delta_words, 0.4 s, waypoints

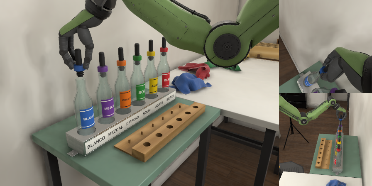R -162 165 602, 0 100 0, -97 0 23, 22, tips 16 26 124, 21 63 125, 4 63 125, -13 57 122. Base. Camera 1237, 0 38 92, 100 1 0

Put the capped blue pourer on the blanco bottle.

R down 10 tipaway 0 close 15t500509498i499494498m500496498r500501500 B500500500
